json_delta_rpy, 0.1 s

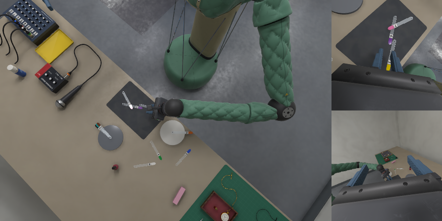R 674 -129 538, 23 97 -7, 97 -23 -3, 110. L 691 231 58, 35 -50 -79, -82 -58 0, 22. Camera 773 435 1071, -14 -13 -98, -72 69 1

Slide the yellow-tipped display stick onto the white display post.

{"right": {"position": {"x": 0.3, "y": -0.4, "z": -0.1}}, "left": {"position": {"x": 1.1, "y": -12.8, "z": -6.1}, "rotation": {"roll": 0.3, "pitch": 0.0, "yaw": -0.8}}}
